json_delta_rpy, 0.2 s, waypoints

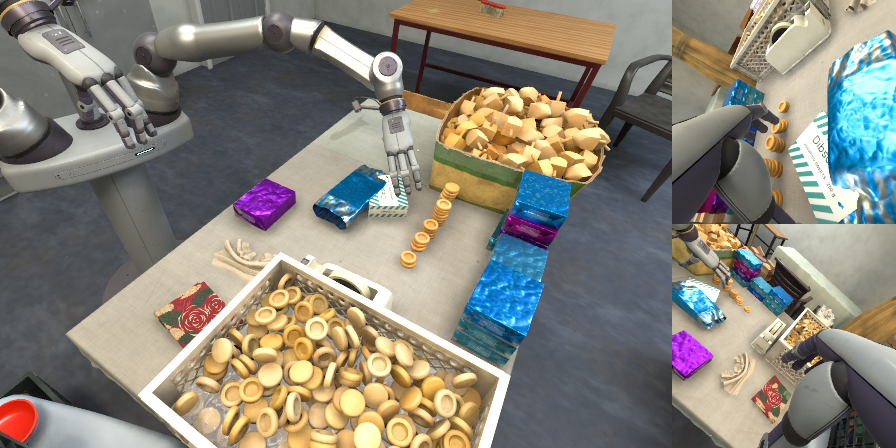R 503 0 331, 0 0 -100, 89 46 0, 106, tips 16 -12 136, 28 115 137, 5 116 138, -18 116 134. L 674 555 90, 19 24 -95, -79 61 -1, 106, tips 17 34 121, 31 -137 122, 6 -138 123, -20 -138 119. Camera 1157 -66 657, -54 46 -70, 62 78 4

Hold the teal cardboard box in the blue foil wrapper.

{"right": {"position": {"x": 0.0, "y": -0.1, "z": 0.0}}, "left": {"position": {"x": 0.0, "y": 0.0, "z": -4.9}, "rotation": {"roll": 0.0, "pitch": 0.0, "yaw": 0.2}, "thumb": {"thumb_x": 0.1, "thumb_y": 0.0, "thumb_z": 0.0}, "index": {"index_x": -0.4, "index_y": 0.3, "index_z": 0.1}, "middle": {"middle_x": 0.0, "middle_y": 0.0, "middle_z": -0.1}, "ring": {"ring_x": -0.2, "ring_y": 0.0, "ring_z": 0.0}}}
